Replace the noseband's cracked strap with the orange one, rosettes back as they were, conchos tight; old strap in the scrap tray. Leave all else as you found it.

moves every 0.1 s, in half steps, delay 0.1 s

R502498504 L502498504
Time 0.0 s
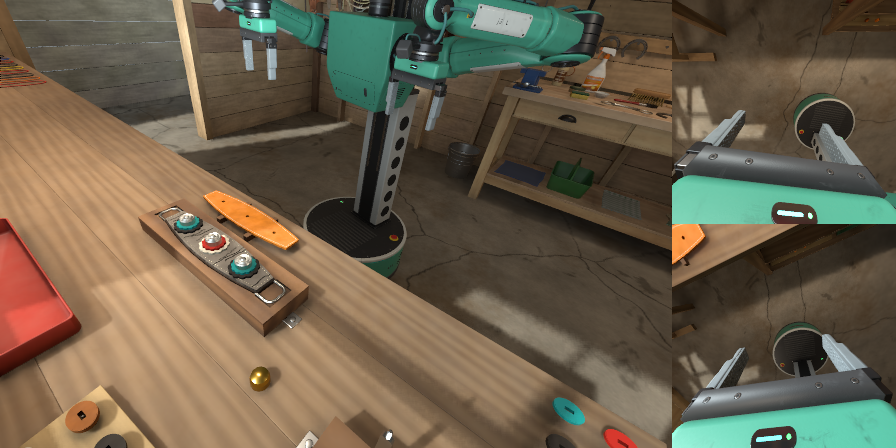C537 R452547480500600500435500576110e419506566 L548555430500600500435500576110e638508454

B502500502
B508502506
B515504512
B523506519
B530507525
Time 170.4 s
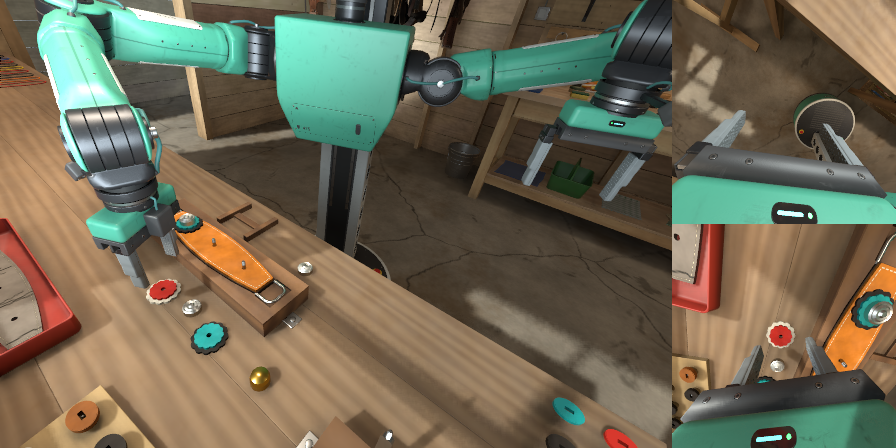C537 R436594336499600500511500599063e385521413 L600554358500600500404500527110e661508428

R499518498499388498500e504516494
R498516501500392500500
R498510501500412500500
R499506503500436500500
R499502503500464500500
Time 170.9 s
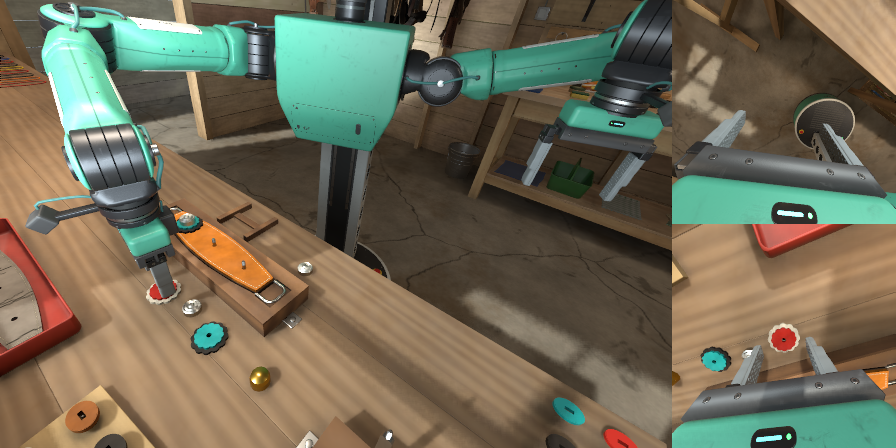C537 R436598335500600500429500570063e386526411 L600554358500600500404500527110e661508428

hold
hold
hold
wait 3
R499506503
R499514503
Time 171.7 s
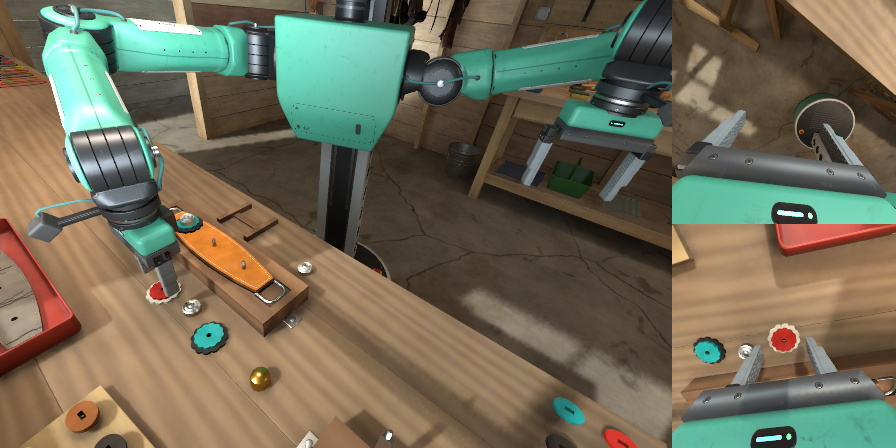C537 R436598335500600500422500562063e386527411 L600554358500600500404500527110e661508428

R499520503
R499522503
R499522503
R499516503
R499510503
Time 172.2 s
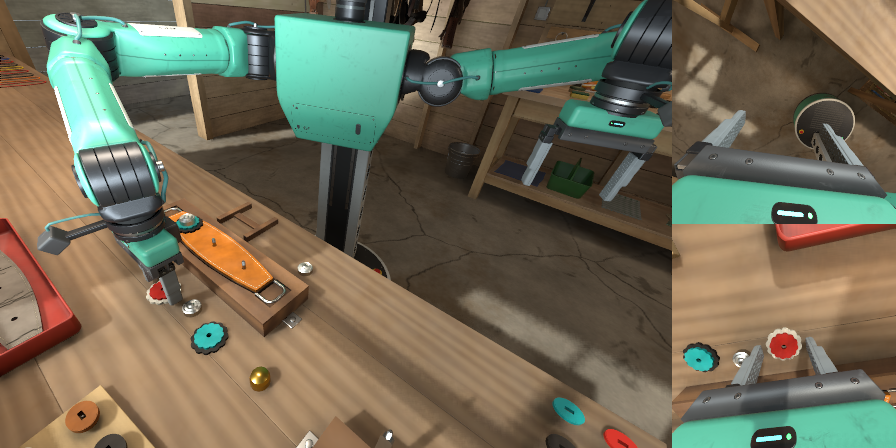C537 R436605335500600500422499562063e386530411 L600554358500600500404500527110e661508428

R499504503
R499502503
R499500503497500499495
hold
R497498503500500500495
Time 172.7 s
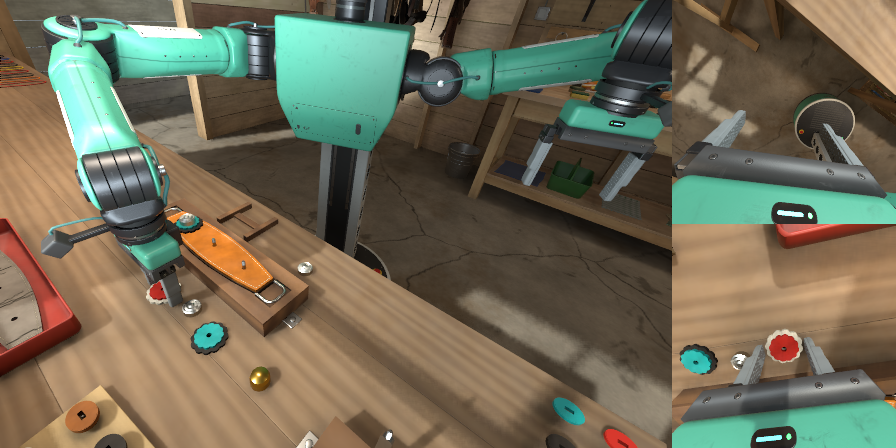C537 R436605335500600499422500562058e386530411 L600554358500600500404500527110e661508428

hold
R498498501500500500495
hold
R499498503500500500495
hold
R499498503500500500495
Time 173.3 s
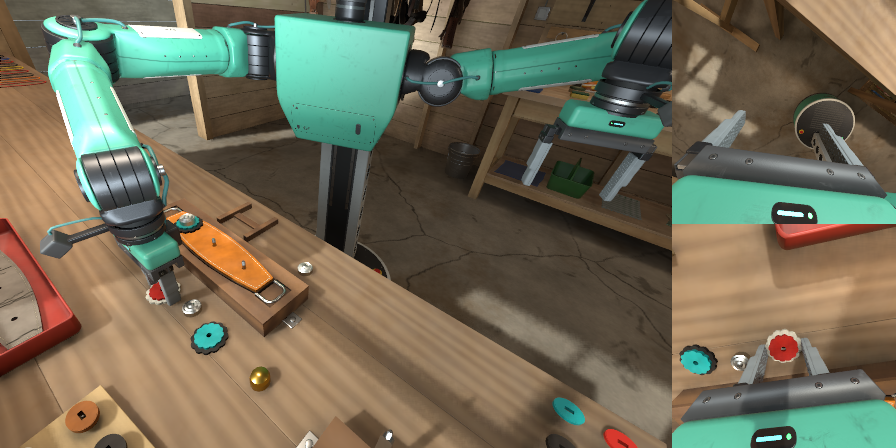C537 R436605335500600500422500562049e386530411 L600554358500600500404500527110e661508428

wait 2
R499490503
R499482503500500500505
R499472503
R502462504
R506440508
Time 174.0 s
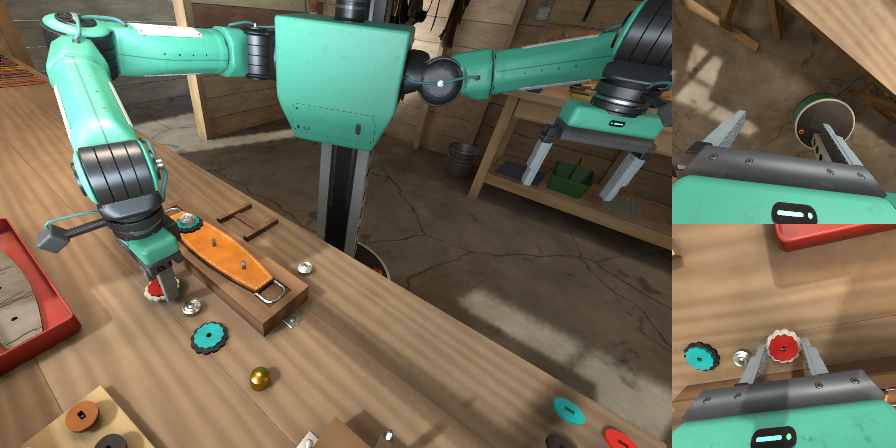C537 R436602335500600500422500562049e385529411 L600554358500600500404500527110e661508428

R512422517e499460507
R527426536e495454513
R541444554
R544470559
R539492553
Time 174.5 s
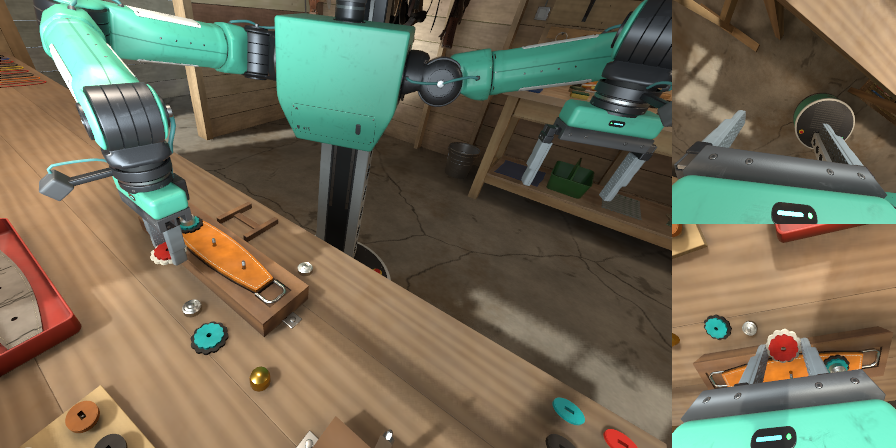C537 R441586342500600500422500562049e384519414 L600554358500600500404500527110e661508428

R528504538
R517506523
R507504512
hold
R499498503
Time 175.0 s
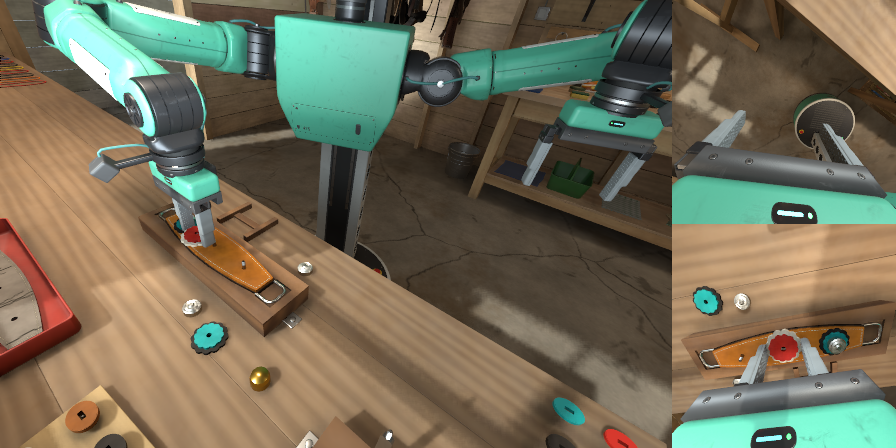C537 R448586350500600500422500562049e383518415 L600554358500600500404500527110e661508428

hold
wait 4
R506502513
R514508522
R516510526
R512510523
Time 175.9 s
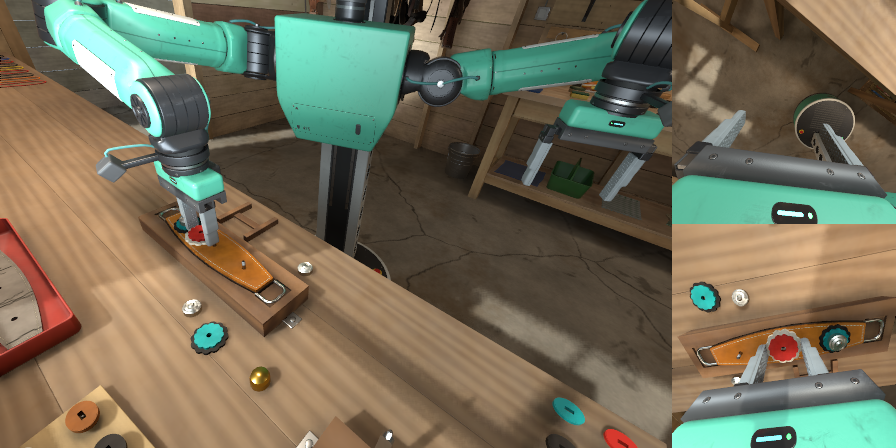C537 R450587352500600500422500562049e383518415 L600554358500600500404500527110e661508428

R510510518
R505508511
R502508505
R499510503
R499510503
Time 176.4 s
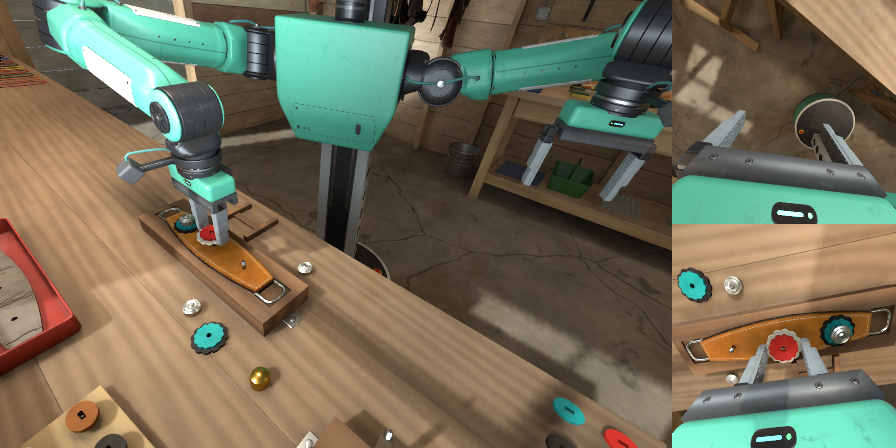C537 R452590356500600500422500562049e383519415 L600554358500600500404500527110e661508428

R499510503
R499510503
R499510503
R499512503
R499512503
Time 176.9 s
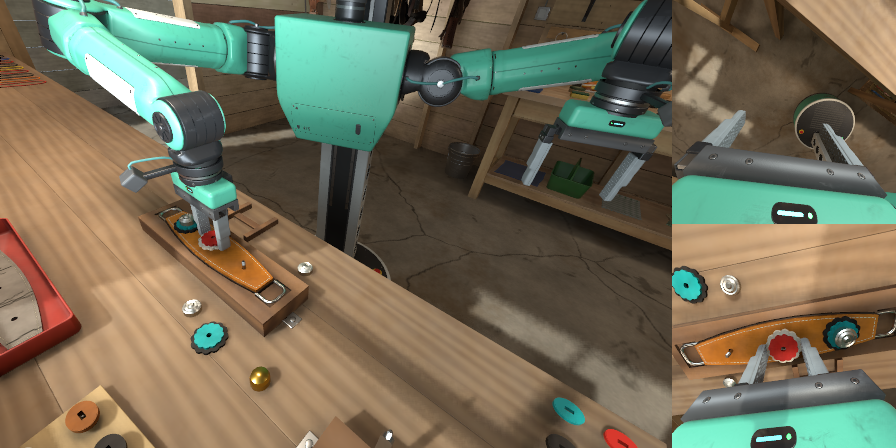C537 R452593356500600500422500562049e383521415 L600554358500600500404500527110e661508428

R499508503
R499504503
hold
hold
R498498501500500500514
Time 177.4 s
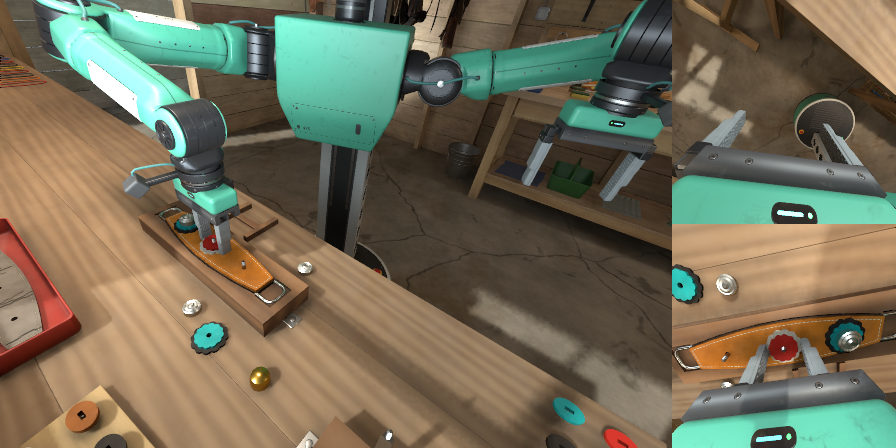C537 R452595356500600500422500562049e383522414 L600554358500600500404500527110e661508428

hold
hold
hold
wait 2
R499492503
R499484503
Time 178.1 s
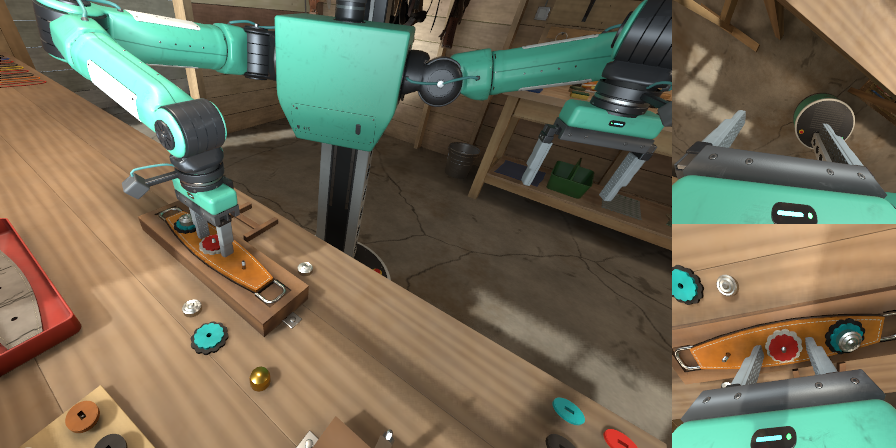C537 R452595356500600500422500562063e383522414 L600554358500600500404500527110e661508428

R499474503
R497468499499498498477e503484501
R497470484499492498500e509482496
R497478462500484500500e520494485
R494486433500472500500e535508469
